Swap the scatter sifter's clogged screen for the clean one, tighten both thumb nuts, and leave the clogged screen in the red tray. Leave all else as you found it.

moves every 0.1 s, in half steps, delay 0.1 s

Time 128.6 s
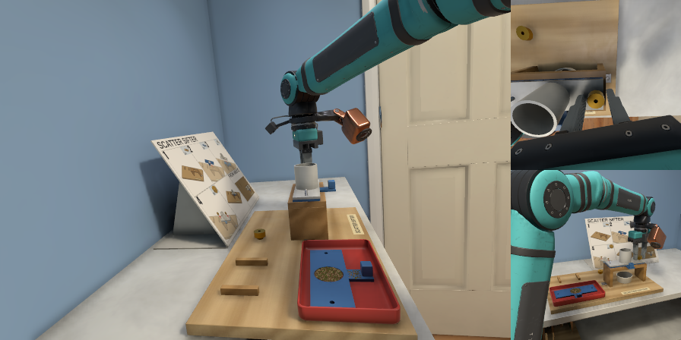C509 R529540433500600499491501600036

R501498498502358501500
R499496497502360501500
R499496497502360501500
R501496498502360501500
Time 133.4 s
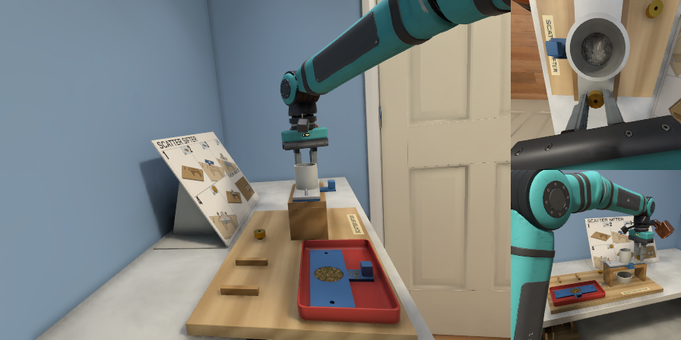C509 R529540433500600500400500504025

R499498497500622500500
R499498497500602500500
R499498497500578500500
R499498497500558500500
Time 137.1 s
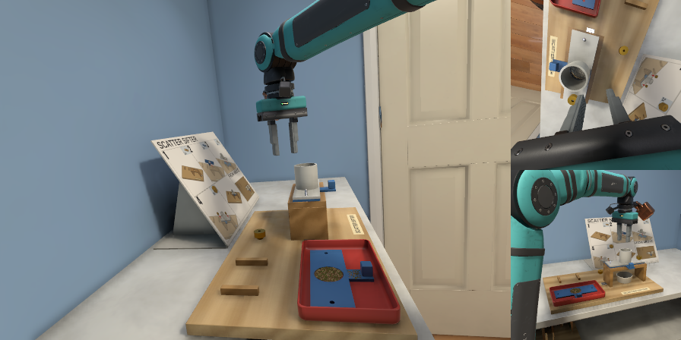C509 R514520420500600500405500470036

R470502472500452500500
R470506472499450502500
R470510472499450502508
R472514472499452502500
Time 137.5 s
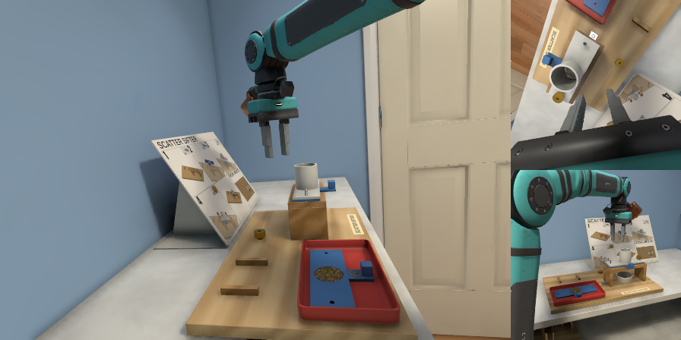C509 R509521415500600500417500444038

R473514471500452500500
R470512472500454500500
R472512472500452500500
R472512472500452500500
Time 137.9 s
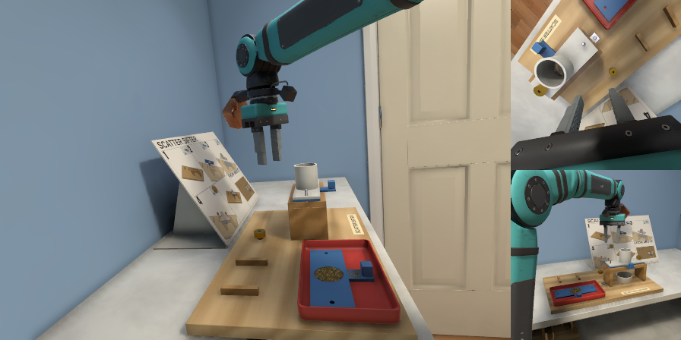C509 R504523410501600500436500424044

R472512472499452502500
R470512472499452502500
R472512472499452502500
R472514472500452500500
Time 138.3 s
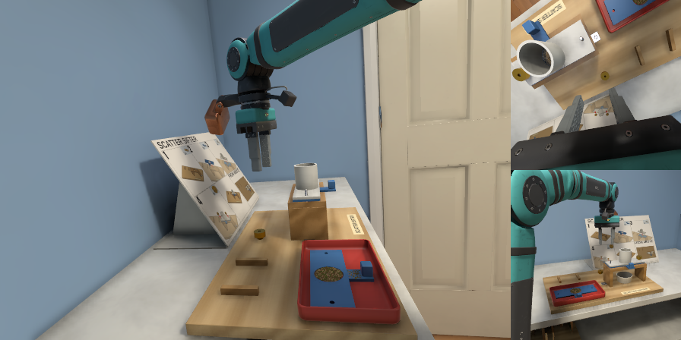C509 R499526406500600500460500409044

R475516474502452501500
R481520480502452501500
R487526486499452502500
R495532493499452502500
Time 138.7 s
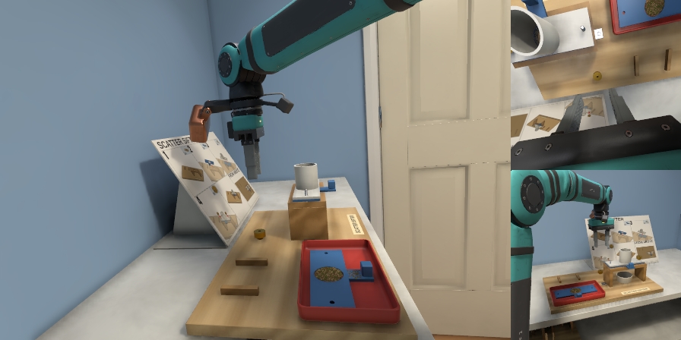C509 R495529402500600501487501401044

R499538497500452500500
R501540498500452500500
R501540498500452500500
R503544499500456500500
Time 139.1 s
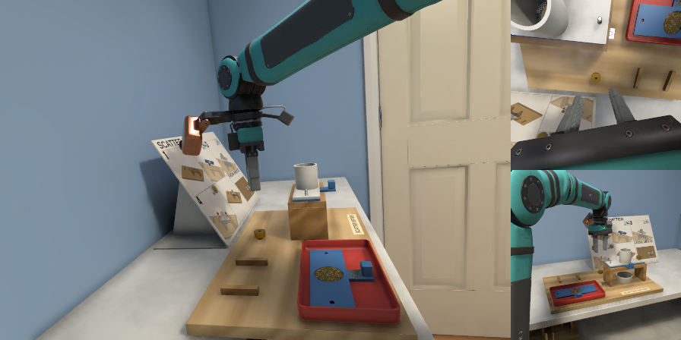C509 R494535402500600500515500401044

R503550499500460500500
R503562499500470500500
R503572499500480500500
R503566499
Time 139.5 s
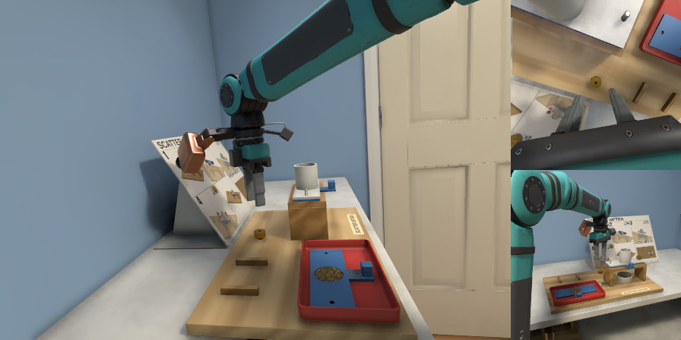C509 R494545402500600500537500407044

R501552498
R501530498
hold
hold
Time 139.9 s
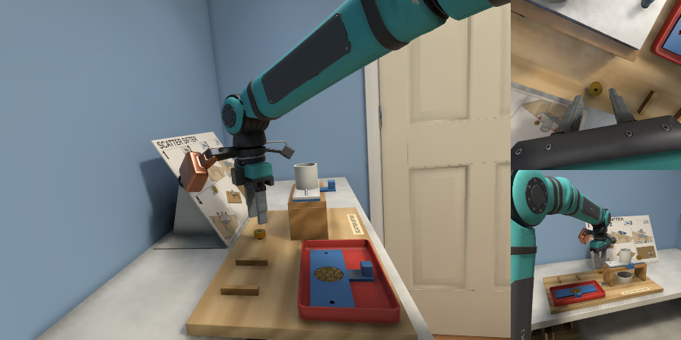C509 R494554402501600500539500408044

hold
R503510499
R503522499499500502500
R503540499
R501546498
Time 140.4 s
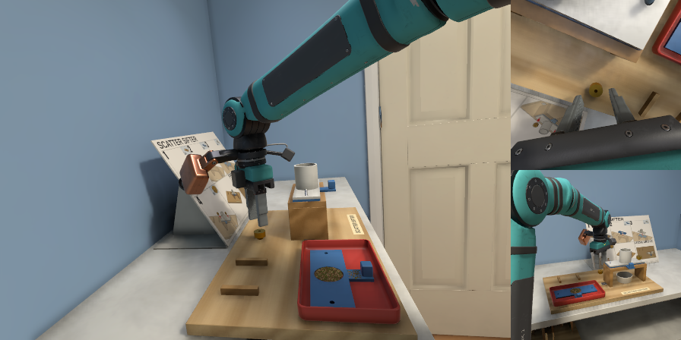C509 R494555402500600500539500408044

R501540498
R501528498
hold
hold
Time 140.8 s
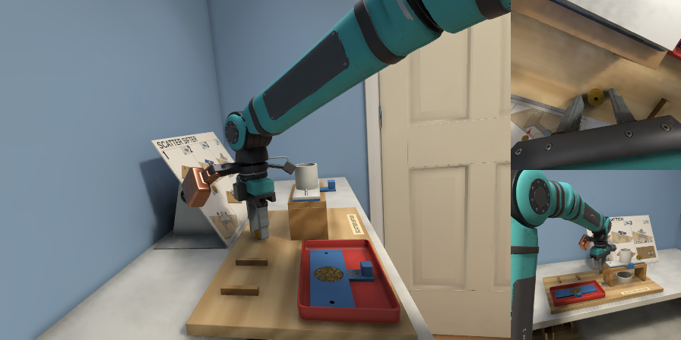C509 R494562402500600500539500408044

hold
R501498498500500500471
hold
hold
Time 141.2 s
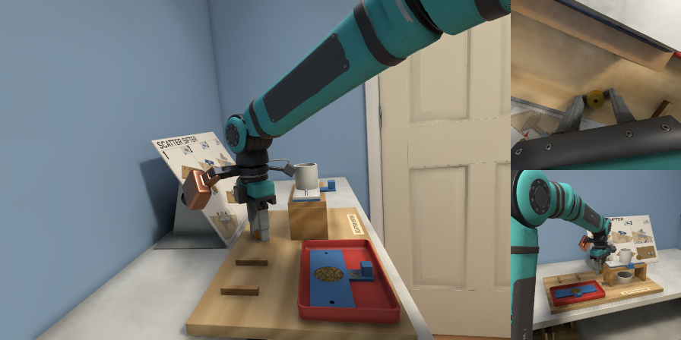C509 R494563402500600500539500408036

hold
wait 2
R503484499
R503468499
R503436499500498500500
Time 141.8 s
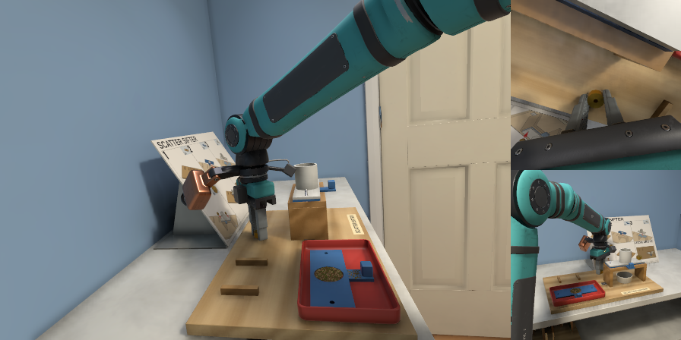C509 R494563402500600500539500408025

R503410499500494500500
R504392498500484500500
R505388499500474500500
R513394498500464500500
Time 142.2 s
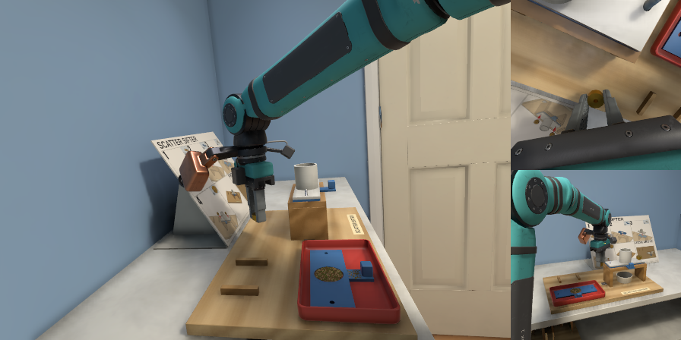C509 R494551402500600500542500409025

R523404497500458500500
R543424493500456500500
R563444486500456500500
R585464484500456500500
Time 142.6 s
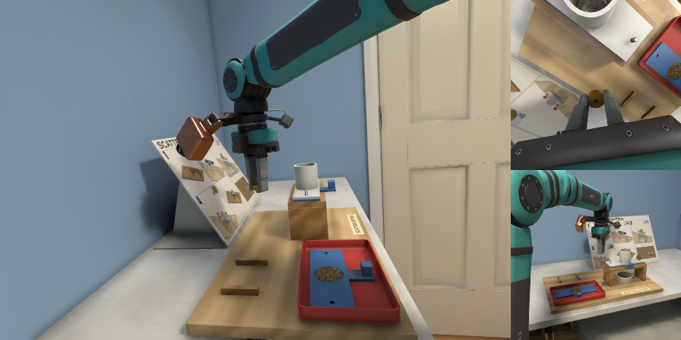C509 R498535401500600500561500421025

R598478482500456500500
R599490480498456499500
R591500483499460497500
R568514486499470497500
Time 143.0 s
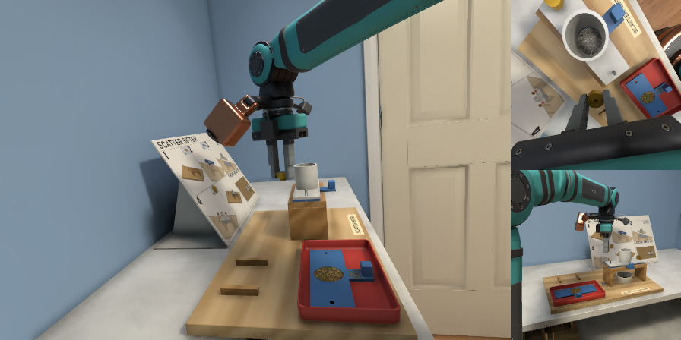C509 R512530399499600500580501440025

R546522492501480498500
R524524495
R511518497
R504508498500498500500
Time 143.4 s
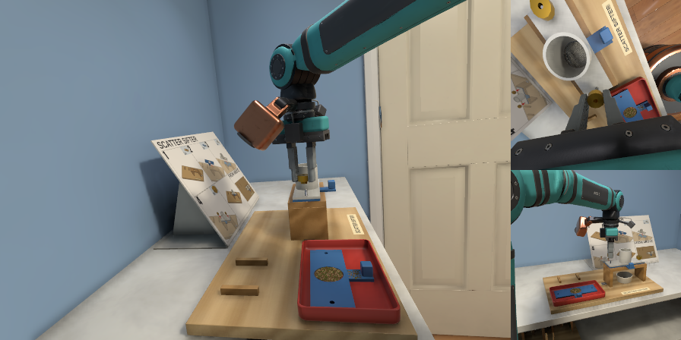C509 R521534397500600500588500452025

hold
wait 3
R501498498
R501500498
R501504498
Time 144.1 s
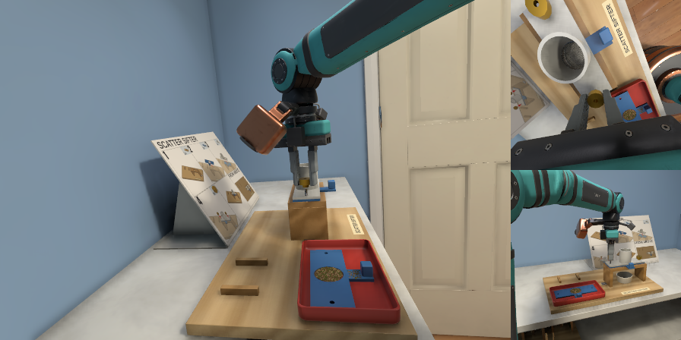C509 R522535397500600500588500453025

R501506498
R501510498
R501510498
R501510498
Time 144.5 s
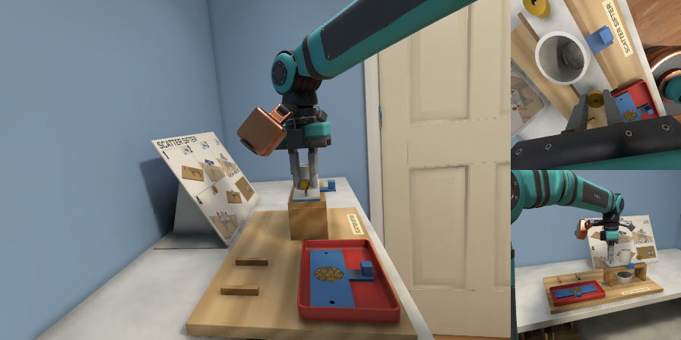C509 R522536397500600500588500453025

R501510498
R501508498
R501506498
hold
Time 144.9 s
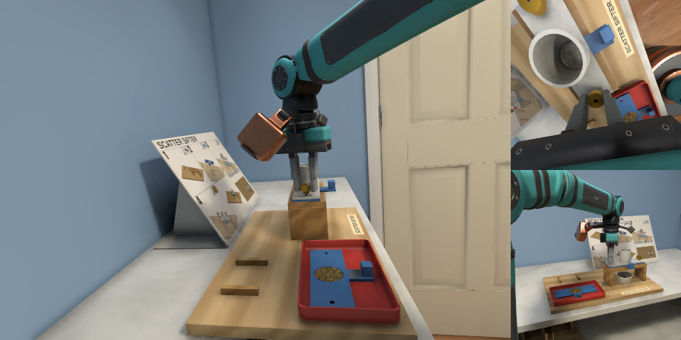C509 R522538397500600500588500453025

hold
hold
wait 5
R501498498500544500500
R501498498500586500500
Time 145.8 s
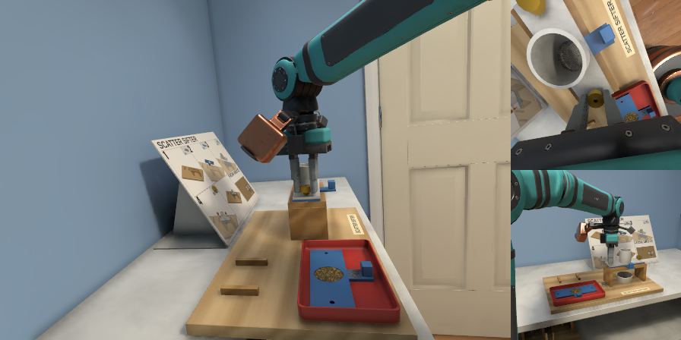C509 R522539397500600500588500452025

R501498498500620500500
R501498498500628500500
R501498498500630500500
R501498498500632500500
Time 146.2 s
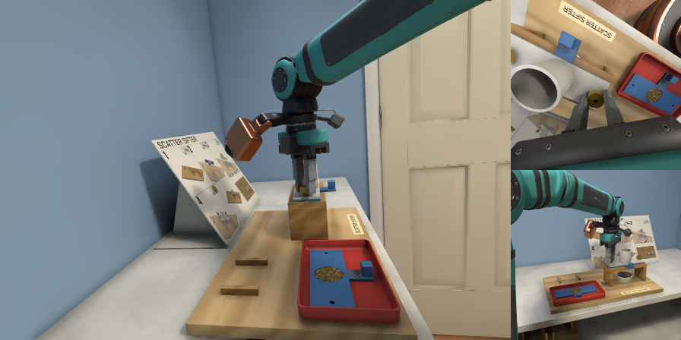C509 R522539397500600500540500408025

R501498498500632500500
R501498498500632500500
R502498497501632498500
R502498497501632498500
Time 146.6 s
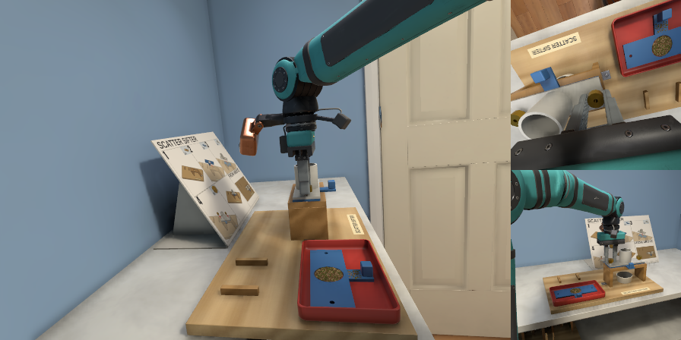C509 R522539397500600500465500406025

R502498497501632498500
R502498497500632500500
R502498497500632500500
R502498497500632500500
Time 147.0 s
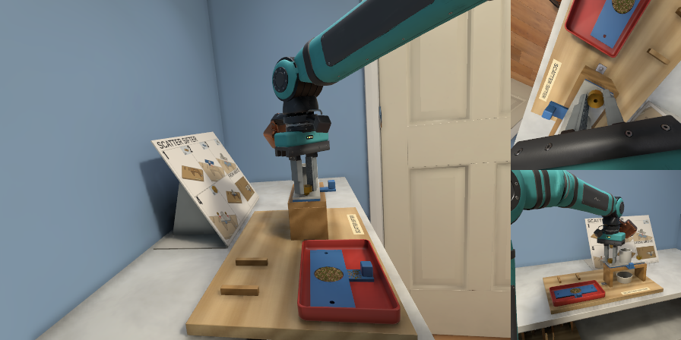C509 R522539398500600500410500457025

R502498497500632500500
R500498496498632499500
R500498496498632499500
R500498496498632499500
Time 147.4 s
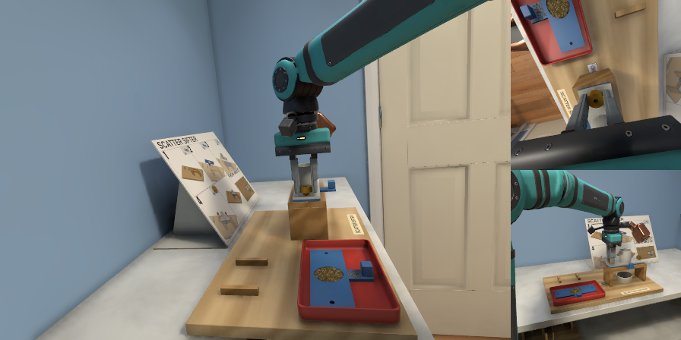C509 R522539398500600500405500532025

R500498496498632499500
R500498496498632499500
R500498496498632499500
R499498497498632499500
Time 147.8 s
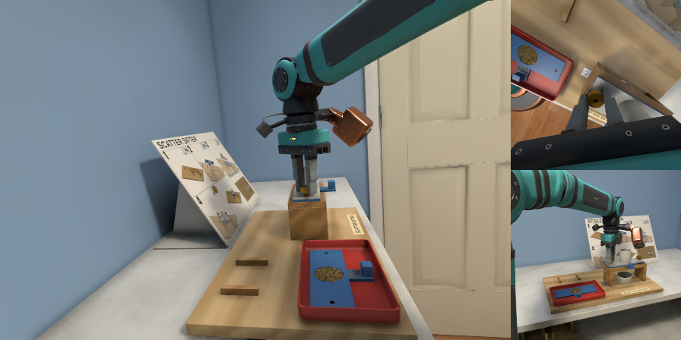C509 R522539397500600500454500589025

R499498497500632500500
R499498497500630500500
R499498497500630500500
R499498497500624500500
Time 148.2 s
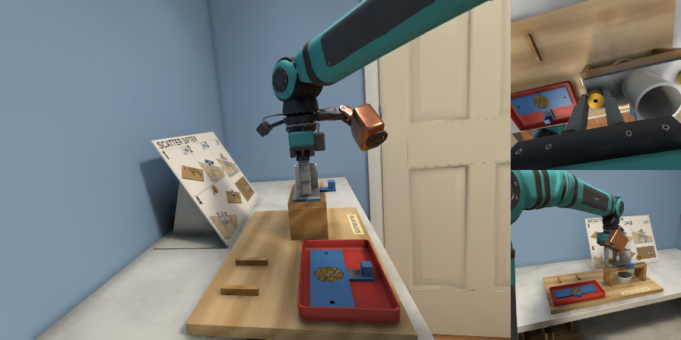C509 R522539397500600500529500596025

R499498497499590502500
hold
hold
R499498497500504500500
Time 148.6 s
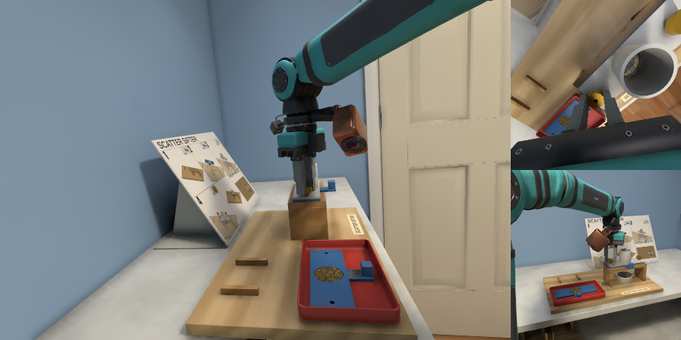C509 R522539397500600500570500571025

hold
hold
hold
R499498497500500500511
hold
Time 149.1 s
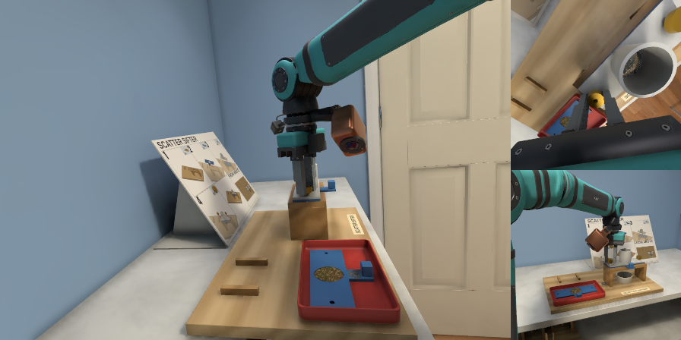C509 R522539397500600500571500570025

hold
hold
R503498499499474502500
R503498499499430502500
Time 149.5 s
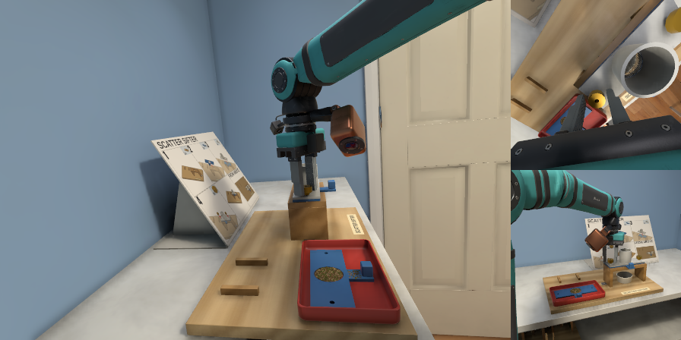C509 R522539397500600500571500570036

R503498499500390500500
R501496498500368500500
R501496498500362500500
R500496500500360500500
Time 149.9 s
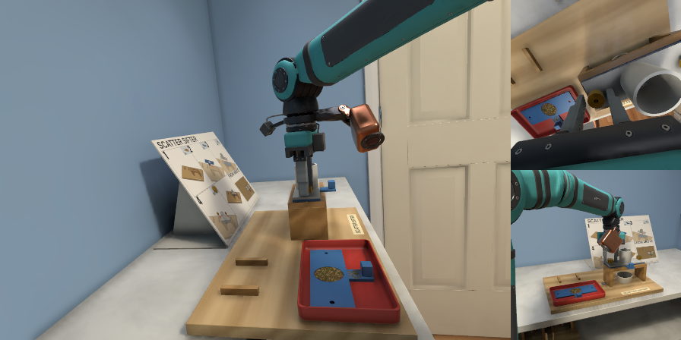C509 R522539397500600499528500596036

R500498500502358501500
R501498498502358501500
R501498498502358501500
R501498498502360501500
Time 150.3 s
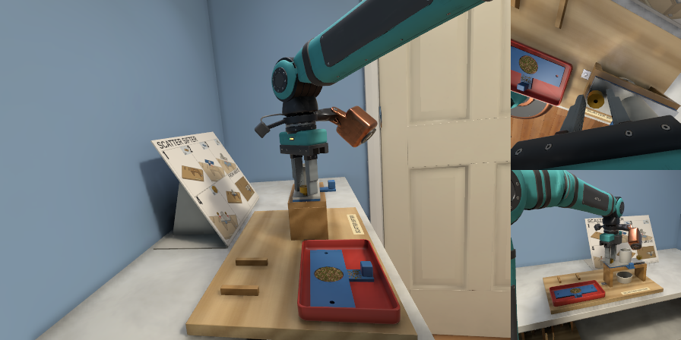C509 R522539397500600499449501586036

R501498498500360500500
R501498498500360500500
R501498498502358501500
R501498498502358501500
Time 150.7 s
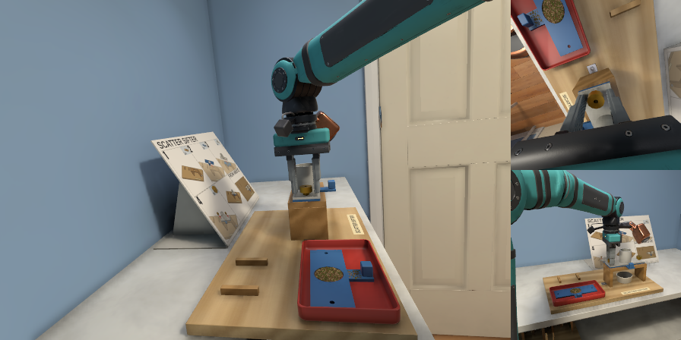C509 R522539397501600499402501521036

R503498499502358501500
R503496499500360500500
R503496499499360502500
R501496498499360502500
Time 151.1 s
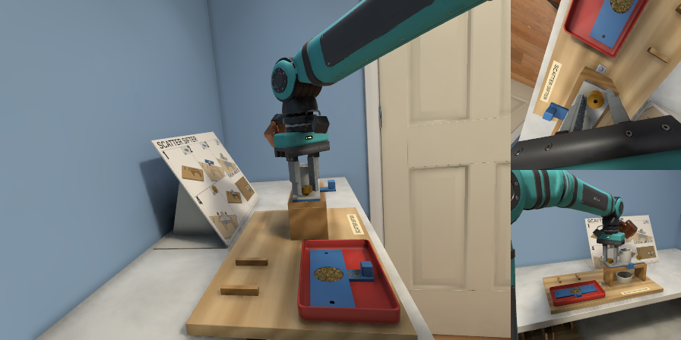C509 R522539397501600500418501442036

R501498498499358502500
R501498498499358502500
R501498498500360500500
R501498498500360500500
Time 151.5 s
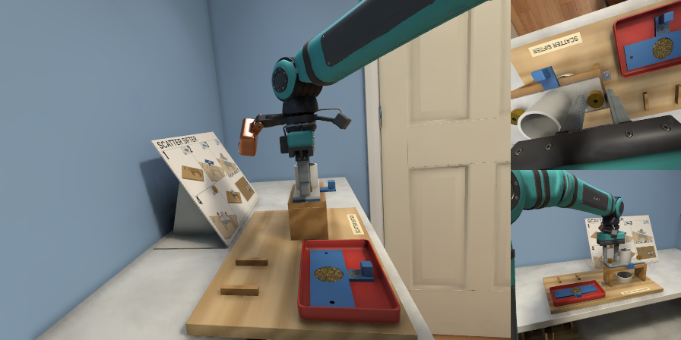C509 R522539397500600500487500401036

R501498498500360500500
R501498498497358501500
R501498498498358499500
R501498498498358499500
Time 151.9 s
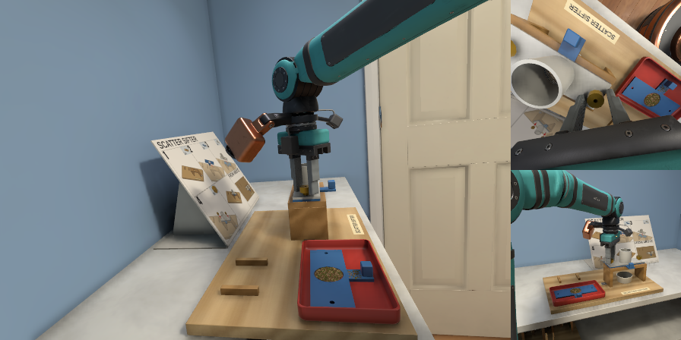C509 R522539397500600500564500423036

R501498498500360500500
R503498499500360500500
R503498499500384500500
R501498498498428499500
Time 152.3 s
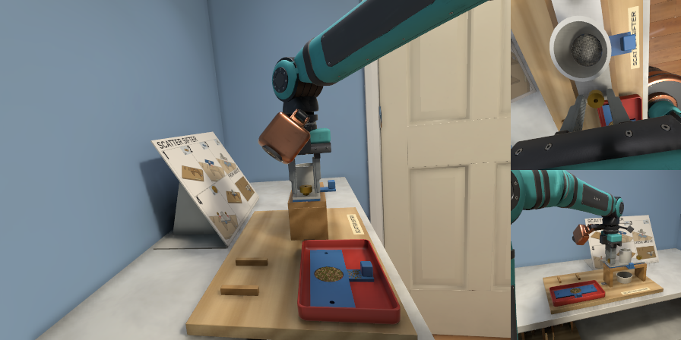C509 R522539397500600500600500494036

R501498498498468499500
hold
R501496498500498500479
hold
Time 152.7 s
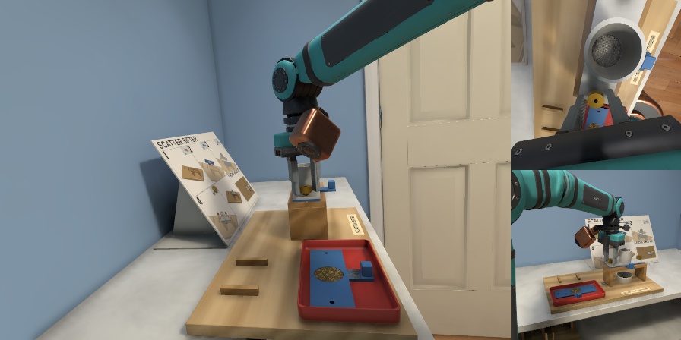C509 R522539397500600499597500526036

hold
hold
R501498498500526500500
R501498498500570500500
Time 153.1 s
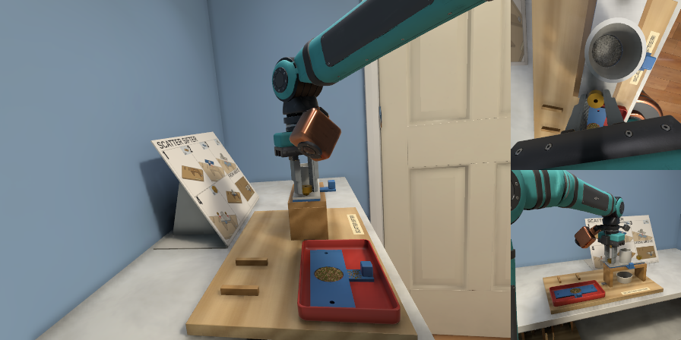C509 R522539397500600499596500526025

R501498498500610500500
R501498498500632500500
R501498498500638500500
R501498498501640498500
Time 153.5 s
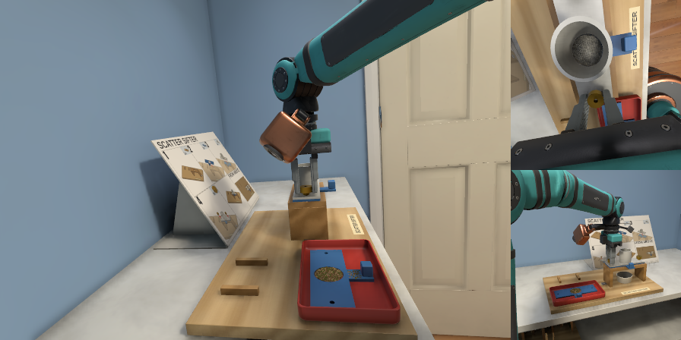C509 R522539397500600499597500476025

R501498498501640498500
R501498498501640498500
R501498498500642500500
R503498499500642500500
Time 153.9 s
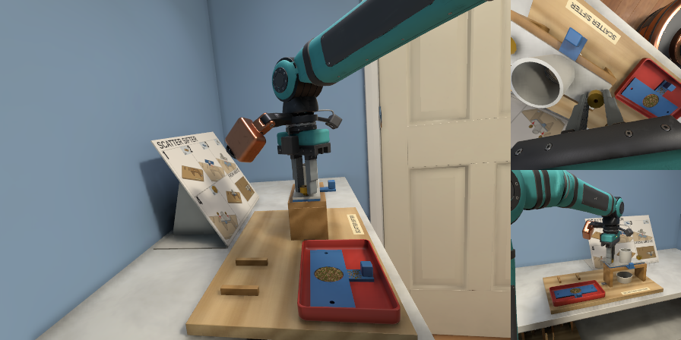C509 R522539397500600500549500413025

R503498499500642500500
R503498499500640500500
R501498498500640500500
R501498498501640498500
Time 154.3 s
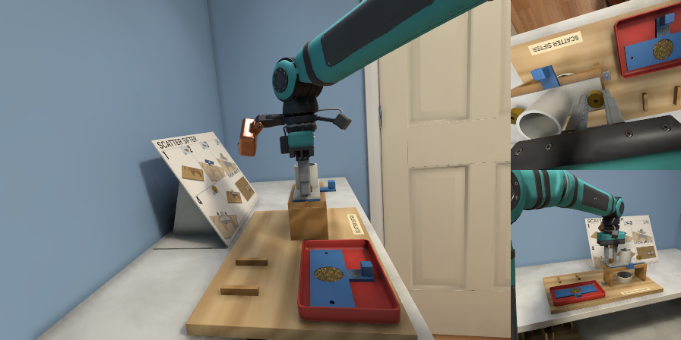C509 R522539397500600500469500405025

R501498498501642498500
R501498498501642498500
R501498498500642500500
R502498497500640500500
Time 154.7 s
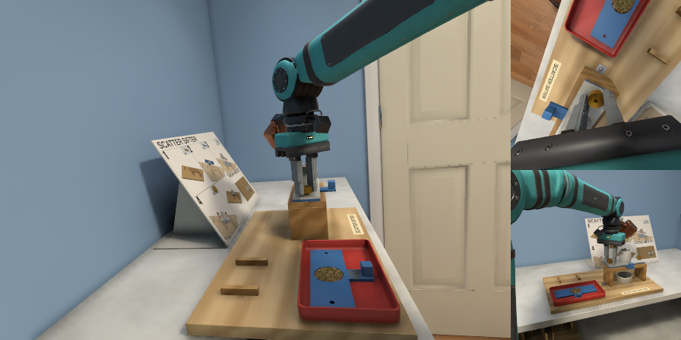C509 R522539397500600500409500458025

R502498497500640500500
R501498498500640500500
R501498498498640499500
R501498498498642499500
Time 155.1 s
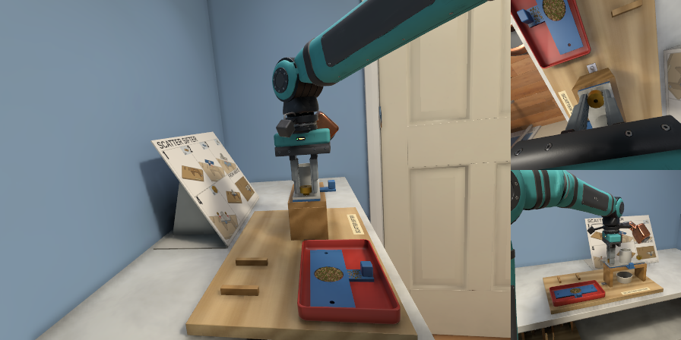C509 R522539397500600500407500538025

R501498498498642499500
R501498498498642499500
R501498498500640500500
R501498498500640500500
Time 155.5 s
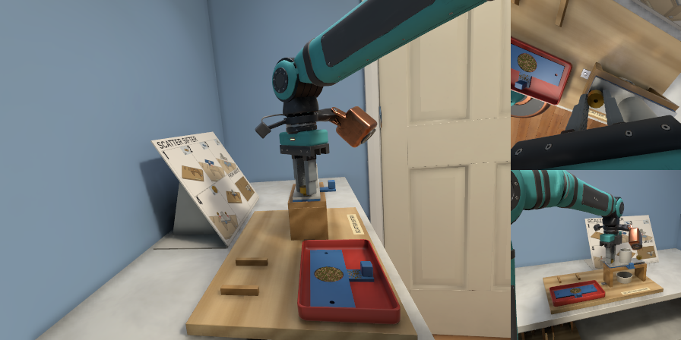C509 R522539397500600500465500594025

R501498498500640500500
R501498498500642500500
R501498498500616500500
R501498498500572500500
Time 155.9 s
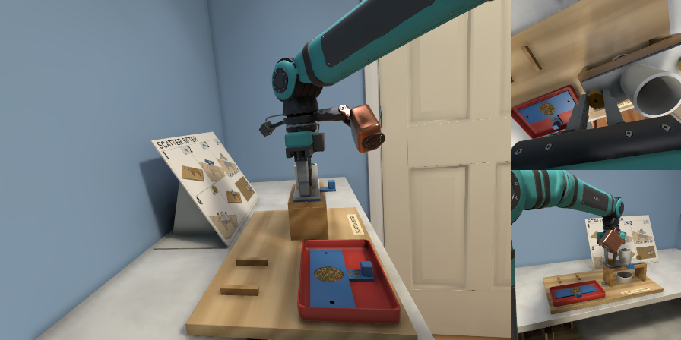C509 R522539397500600500544500590025

R501498498500532500500
hold
hold
hold
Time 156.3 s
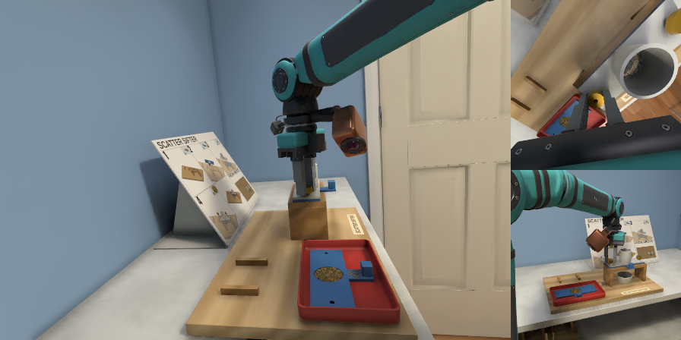C509 R522539397500600500570500571025

R501498498500500500511
hold
hold
hold
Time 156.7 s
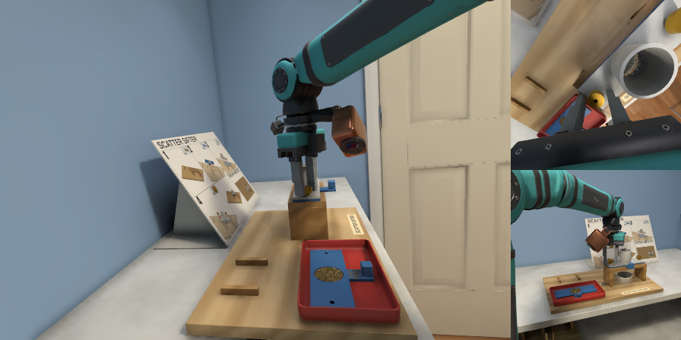C509 R522539397500600500571500571036

R501498498500492500500
R501498498500454500500
R501498498500410500500
R501496498500376500500
R501496498500364500500
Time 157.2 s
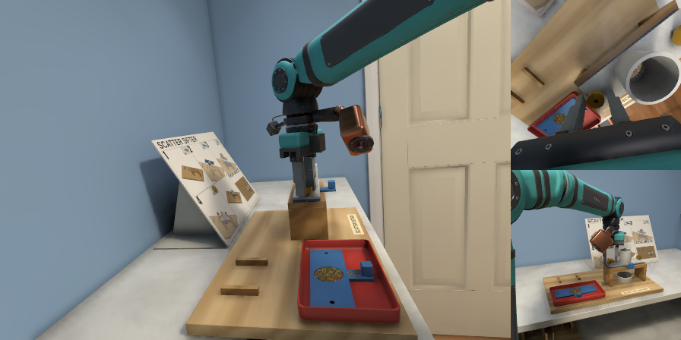C509 R522539397500600500554500584036

R500496500500360500500
R500498500500358500500
R501498498500358500500
R501498498500358500500
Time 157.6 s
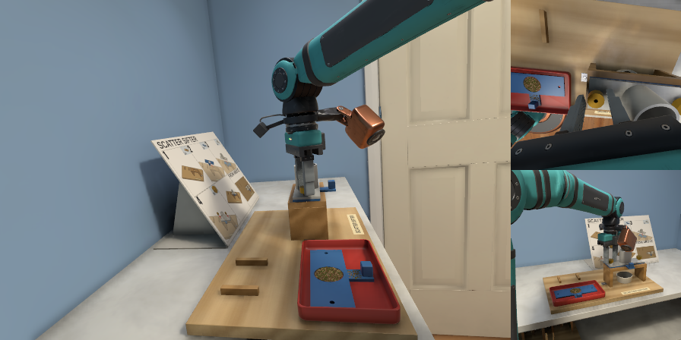C509 R522539397500600500477501597036

R501498498502360501500
R501498498502360501500
R501498498502360501500
R501498498500358500500
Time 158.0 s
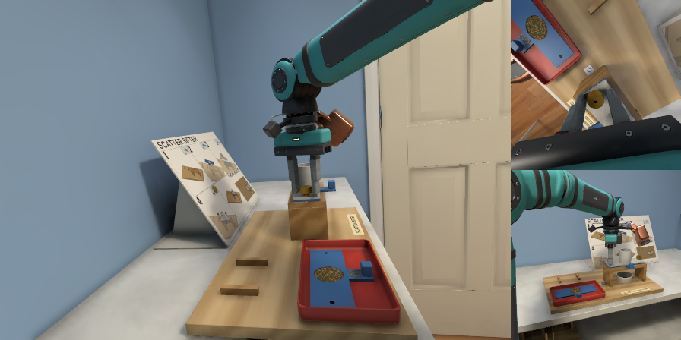C509 R522539397500600500413501549036

R503498499500358500500
R503498499500358500500
R503496499499360502500
R501496498499360502500
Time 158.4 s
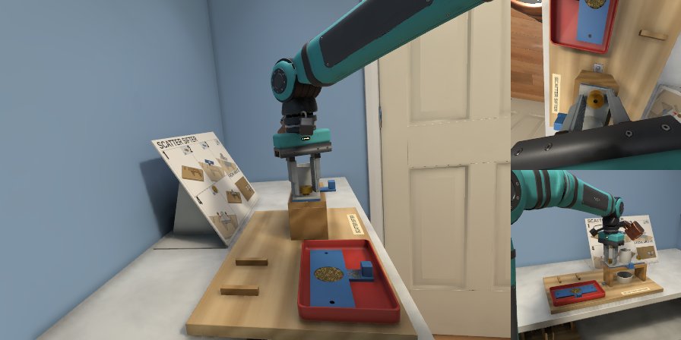C509 R522539397501600500405501469036

R501498498499360502500
R501498498501360503500
R501498498499360502500
R501496498499358502500
